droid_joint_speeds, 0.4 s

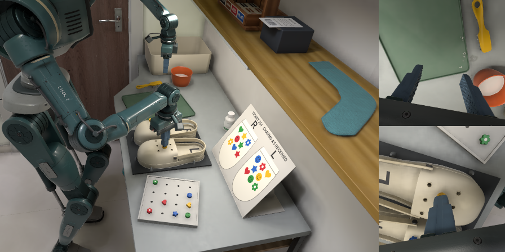R joints 34 21 -55 92 -141 95 95, 423 -99 103, 0 0 -100, -70 -72 0, 0. L joints 79 69 -105 110 77 -68 44, 389 336 181, 0 1 -100, 0 100 1, 60. Torso joints 457. Base. Camera 453 -982 868, 5 79 -61, 99 2 10

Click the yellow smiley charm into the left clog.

[-0.02, -0.02, -0.02, -0.09, -0.03, -0.09, -0.03, 1.00, 0.00, -0.01, 0.00, -0.01, 0.00, 0.00, 0.00, 0.46, 0.000, 0.000, 0.000, 0.000]
